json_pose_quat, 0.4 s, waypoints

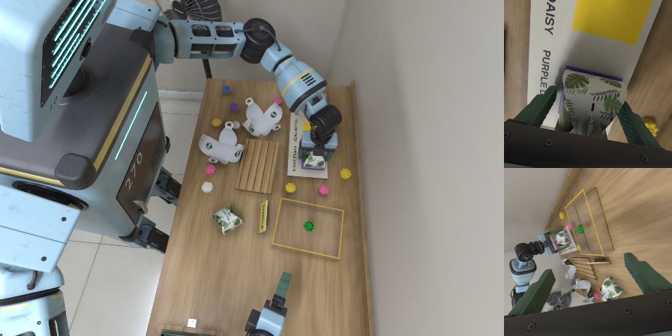R 469 -237 987, 18 80 -58, -12 -56 -82, 100. L 532 243 836, 0 -1 -100, 100 8 -1, 86. Base. Camera 438 -304 1735, -11 46 -88, 98 18 -3
{"right": {"position": [0.469, -0.237, 0.987], "rotation": [0.457, -0.883, 0.094, -0.052], "gripper": 0.100}, "left": {"position": [0.532, 0.243, 0.836], "rotation": [0.001, 0.677, 0.736, -0.004], "gripper": 0.086}, "base": [0.000, 0.000, 0.000]}

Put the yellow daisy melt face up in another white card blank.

{"left": {"position": [0.541, 0.240, 0.914], "rotation": [-0.006, 0.744, 0.668, 0.009], "gripper": 0.083}}
